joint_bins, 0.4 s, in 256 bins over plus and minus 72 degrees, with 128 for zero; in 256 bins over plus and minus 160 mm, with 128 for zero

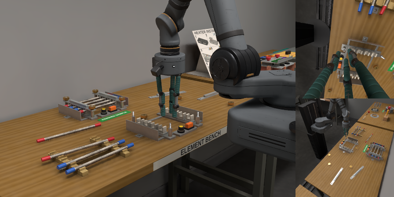R joints -47 57 15 131 -11 39 17, 431 67 98, 1 -1 -100, 59 81 -1, 30. Torso joints 740. Base. Camera -299 936 487, 66 -69 -29, -72 -69 -1

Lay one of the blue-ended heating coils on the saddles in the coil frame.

116 105 135 116 126 134 117 60 128 128 128 128
